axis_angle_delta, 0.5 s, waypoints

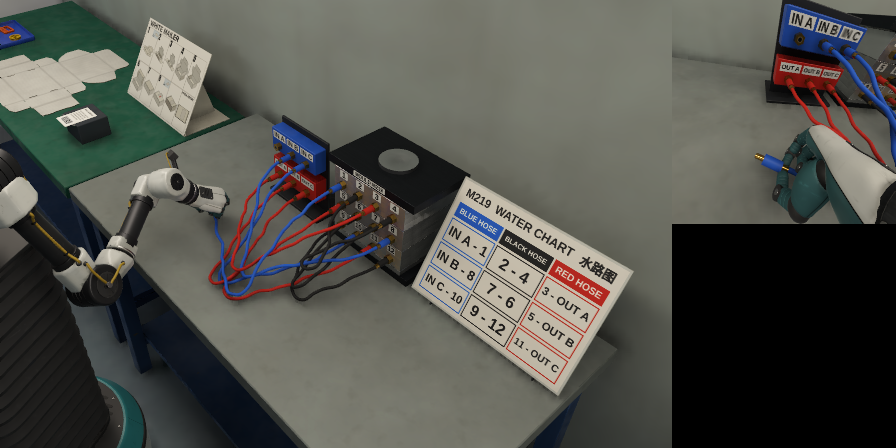R 487 -386 880, 32 22 -92, 57 -82 0, 0, tips 18 35 106, 19 55 108, 7 45 63, -10 42 57, -22 42 51. Base. Camera -730 -1210 2010, 72 27 -64, 36 -93 1

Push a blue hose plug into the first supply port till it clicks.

position: 4.3 -3.4 4.0; rotation: 0.05 -0.10 -0.99 20.0; thumb: 0.1 1.1 -0.5; index: 0.2 -1.0 -0.5; middle: 0.0 0.0 0.0; ring: 0.0 0.1 -0.1; little: 0.0 0.0 0.0
base: 0.0 0.0 0.0
